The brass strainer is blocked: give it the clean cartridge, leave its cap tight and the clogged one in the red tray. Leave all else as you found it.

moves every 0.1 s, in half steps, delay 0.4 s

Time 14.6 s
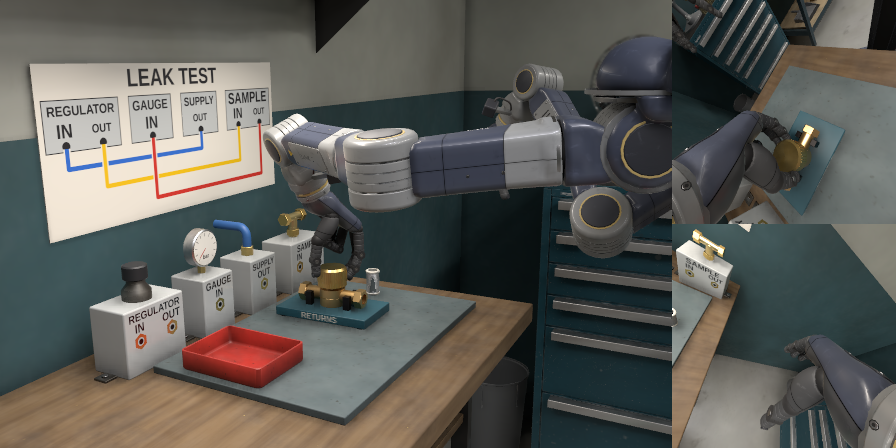C513 R570564587500600500435500576096t515488623i521606624m504606625r487607622l472604602e605566516 L497588531486598485430479431044t514487624i524427626m506428625r490460561l479460555e515535451

L500498496500400500500r500499498l500499498e501464480
L502498495498404501500
L502500495498404501500
L504500494498402501500t505480497r500498499
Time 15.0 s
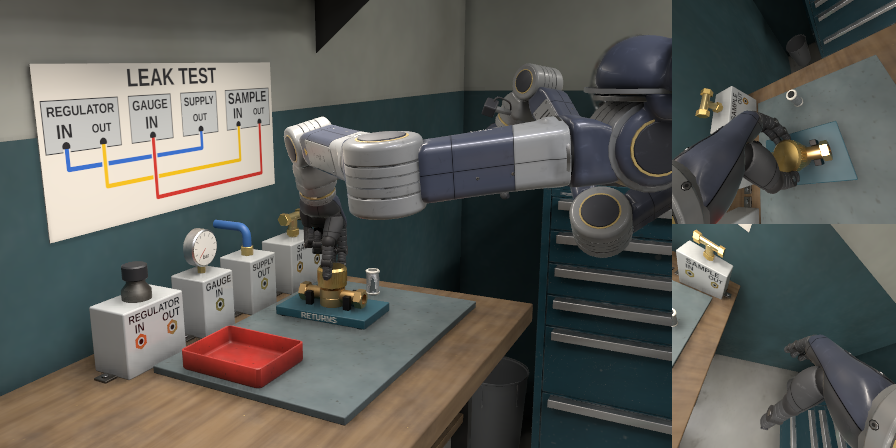C513 R570565587500600500435500576096t515488623i521606624m504606625r487607622l472604602e605566516 L496588531501598479502479402044t514486624i524427626m506428625r490459558l478459553e515531441

L504500494497398499500
L507500495497394499500
L507500495497392499500e499490561
L507500495497390499500e501494566
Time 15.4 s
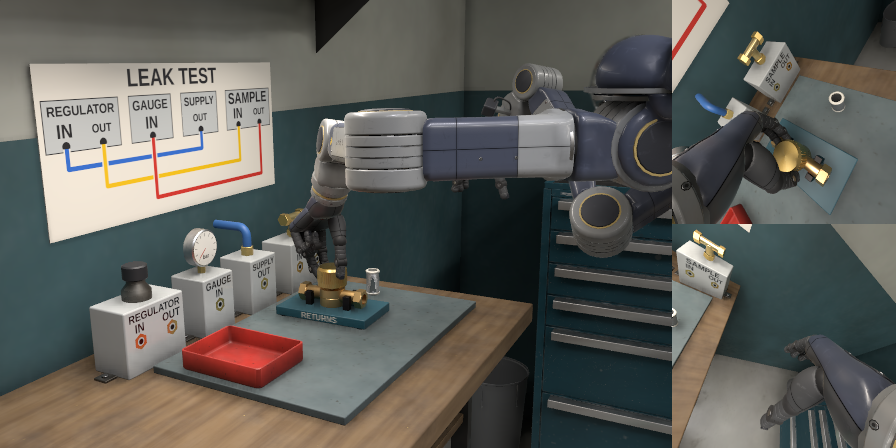C513 R570564587500600500435500576096t515488623i521606624m504606625r487607622l472604602e606566516 L496588530515598486567480429044t514486624i524427626m506428625r490458556l478459551e515524441

L509498496497390499500e504500574
L510498498499390498500e506508569
L510500498499390498500e509516570
L511500500499392498500e510522563
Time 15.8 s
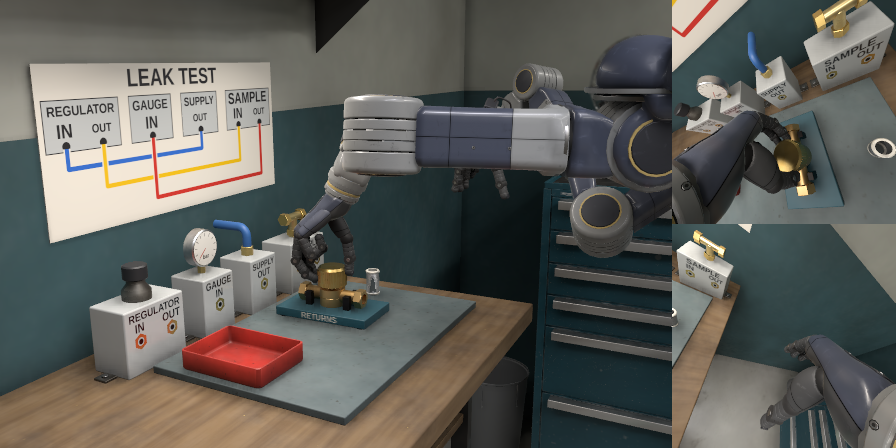C513 R570564587500600500435500576096t515488623i521606624m504606625r487607622l472604602e605566516 L495588529521598501598479499044t515487625i524427626m506428625r490457555l478459551e514522452

L509498501500408500500e511520547
L508500503500430500500t504484498i498510498m500509497e509518537
L506500504499456498500t502494499i499504499m500504499
L503500503501480497500t500501500i500499500m500499500
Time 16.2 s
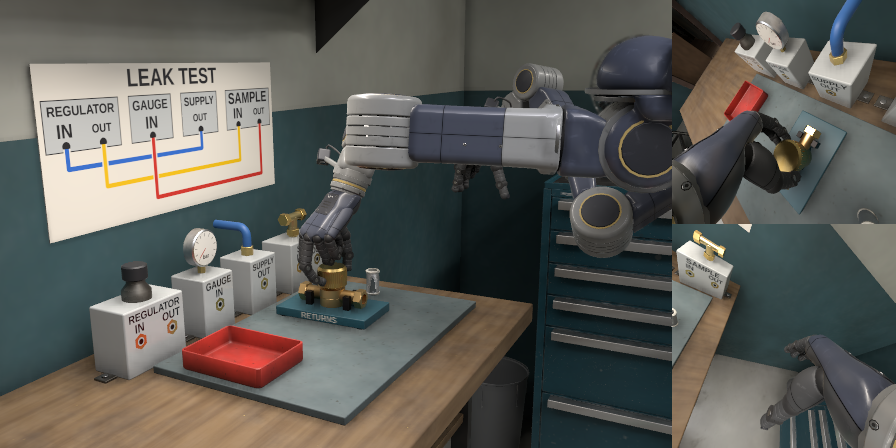C513 R570564587500600500435500576096t515488623i521606624m504606625r487607622l472604602e606566516 L496588529514598515566479572044t515487625i524427626m506428625r490457555l478459551e516525465

L503500503502502499500t500502500i500498500m500498500
L502498504502522499500t500503500i500497500m500497500
L502498504502546499500t500504500i500497500m500497500e496490484
L499498503501568502500t500507500i500490500m500489500r500501502l500501501
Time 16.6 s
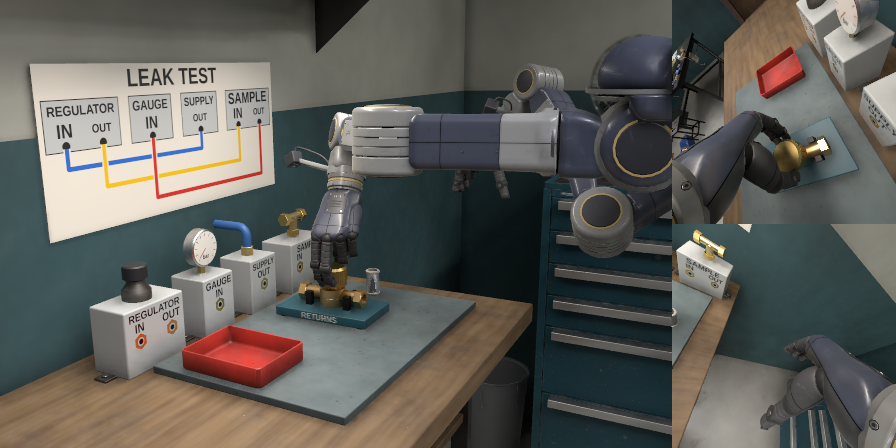C513 R570564587500600500435500576096t515488623i521606624m504606625r487607622l472604602e605566516 L497588529506598519528480594045t515487624i524426626m506427625r490457555l478459551e517527470

L499498503501588502500t500503500m501489500r500502506l501502505e492482464
L499498503500602500500t501500500i500495500m501492500r500502504
L501498502500608500500m500499500r500502507e492488443
L502498504500610500500l500500502
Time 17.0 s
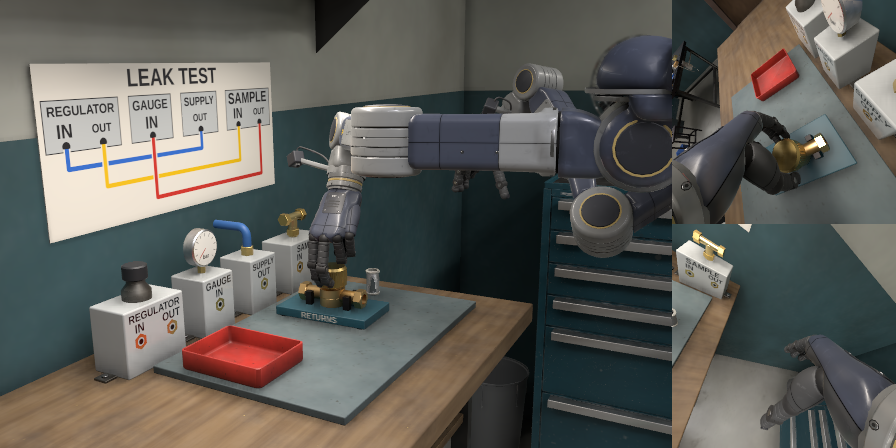C513 R570564587500600500435500576096t515488623i521606624m504606625r487607622l472604602e606566516 L496588530511598518549479584054t514491624i524421626m506422626r490457555l478459551e516525466

L502498504500610500500r500501505e497496439
L504498505500610500500l500500502
L504498505502608499500e500512448
L504498505502606499500l500500502
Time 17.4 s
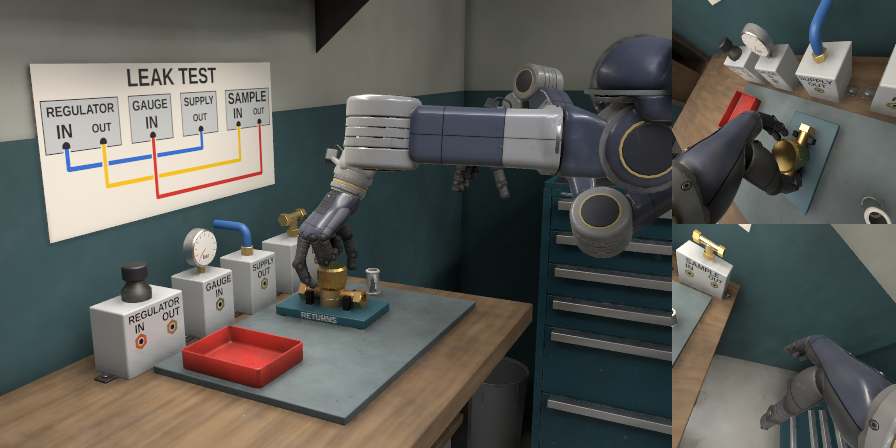C513 R570564587500600500435500576096t515488623i521606624m504606625r487607622l472604602e605566516 L496588530520598505594479526063t515492624i524414626m506413626r490460563l479461556e514523454

L506498504502602499500e502524467
L508500503502598499500
L505498502501596502500l501500501
L504498500501596502500
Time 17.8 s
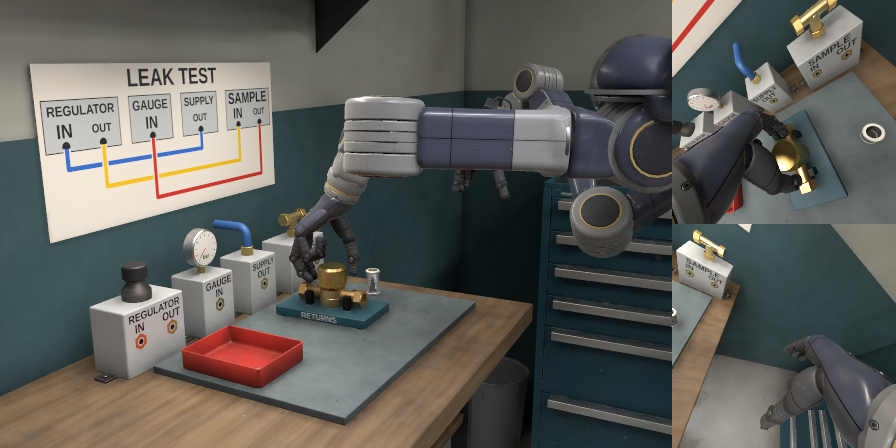C513 R570564587500600500435500576096t515488623i521606624m504606625r487607622l472604602e606566516 L496588530518598488582478448063t515492624i524414626m506414626r490460566l478461558e515524442

L506498500500598500500e499530524
L509498501500602500500
L510498498500604500500e499518550
L509500496500608500500e500508563
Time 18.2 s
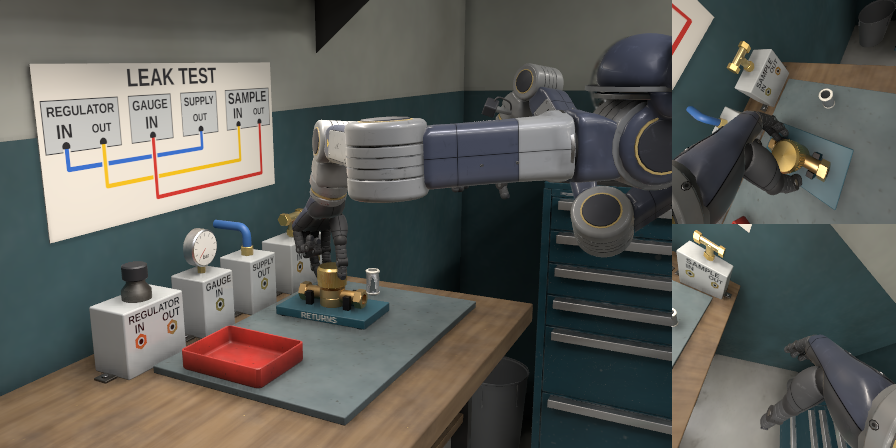C513 R570564587500600500435500576096t515488623i521606624m504606625r487607622l472604602e606566516 L496588531505598479525479406063t515492624i524414626m506414626r490460566l479461559e515532440

L507498497501610502500e501496571
L507498497502610499500e505492576
L507498495500610500500e508488579
L504498494500612500500e513484579
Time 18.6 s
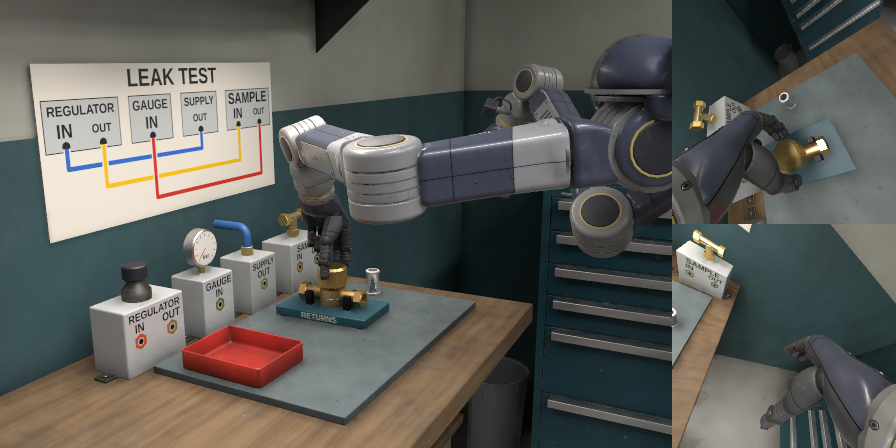C513 R570564587500600500435500576096t515488623i521606624m504606625r487607622l472604602e606566516 L497588530490598481452479415063t515492624i524414626m506414626r490460566l479461560e515535450

L502498495501606502500t500495500i500504500m500505500
L502498495501586502500
L502498495498564501500t500495500i500504500m500505500
L503498497498534501500t500496500i500504500m500506500
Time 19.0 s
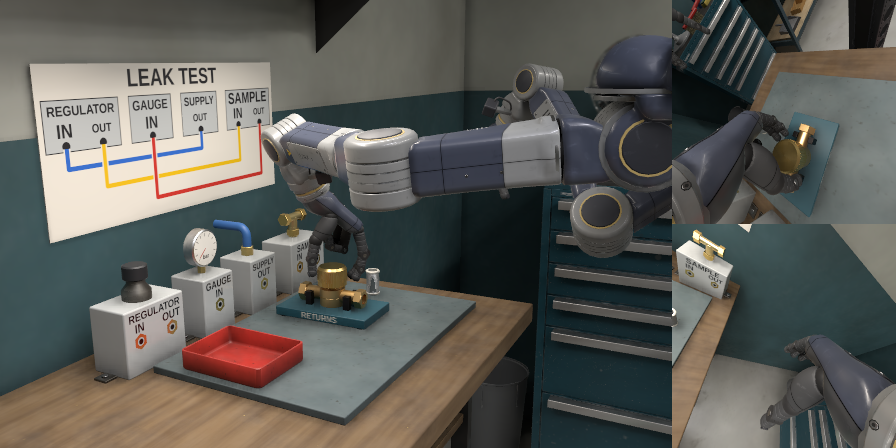C513 R570564587500600500435500576096t515488623i521606624m504606625r487607622l472604602e605566516 L497588530480598496404480479063t515492624i524414626m506414626r490460566l479461560e516533465

Lt499496500i500505500
Lt499501500i500505500m500506500
Li500506500m500506500
Li500507500m500501500
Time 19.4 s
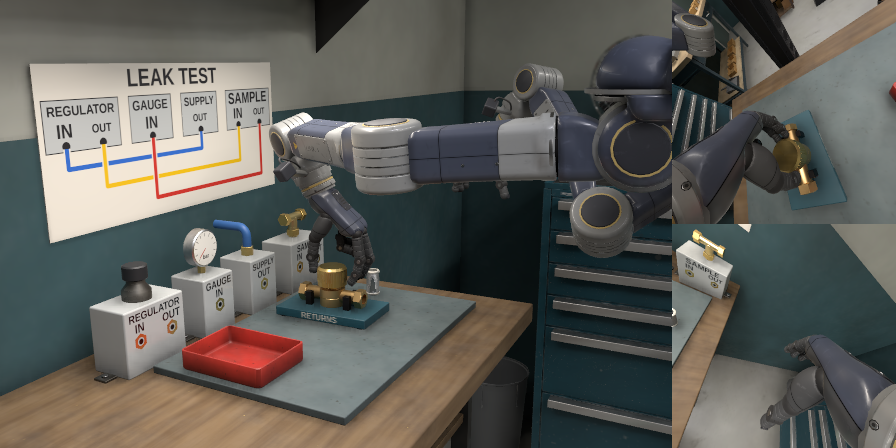C513 R570564587500600500435500576096t515488623i521606624m504606625r487607622l472604602e605566516 L497588530481598508409480536053t516487624i524419626m506419626r490460566l479461560e518531472

Lt500494500i499503500m500502499
L500498500500494500500t501485499i499505499m500505498r500500498l500500498
L501498502500482500500t501478497i499508498m500509497r500500497e501494497
L503498503501462502500t502479496i499511497m500510497l500500497
